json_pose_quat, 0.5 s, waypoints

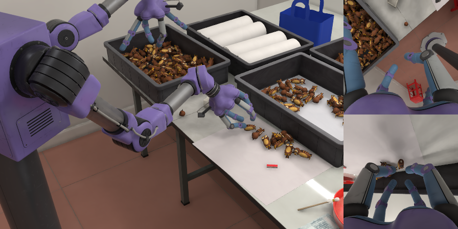R 771 -380 63, 42 -52 -74, 88 3 47, 43, tips 0 -31 178, 31 0 179, 0 31 178, -31 0 179. L 737 7 329, 0 0 -100, -36 -93 0, 33, tips 0 27 179, 146 0 157, 0 -26 179, -146 0 157. Camera -514 -986 1039, 66 50 -56, 56 -82 -7
{"right": {"position": [0.771, -0.380, 0.063], "rotation": [0.359, 0.697, 0.621, -0.020], "gripper": 0.043, "thumb": [0.000, -0.031, 0.178], "index": [0.031, 0.000, 0.179], "middle": [0.000, 0.031, 0.178], "ring": [-0.031, 0.000, 0.179]}, "left": {"position": [0.737, 0.007, 0.329], "rotation": [0.001, -0.983, 0.183, -0.001], "gripper": 0.033, "thumb": [0.000, 0.027, 0.179], "index": [0.146, 0.000, 0.157], "middle": [0.000, -0.026, 0.179], "ring": [-0.146, 0.000, 0.157]}}

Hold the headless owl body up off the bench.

{"right": {"position": [0.773, -0.384, 0.050], "rotation": [0.358, 0.698, 0.620, -0.021], "thumb": [0.000, -0.032, 0.178]}, "left": {"position": [0.737, 0.008, 0.328], "rotation": [0.000, -0.983, 0.183, -0.001], "gripper": 0.034, "thumb": [0.000, 0.027, 0.178], "index": [0.146, 0.000, 0.158], "middle": [0.000, -0.027, 0.179], "ring": [-0.146, 0.000, 0.158]}}
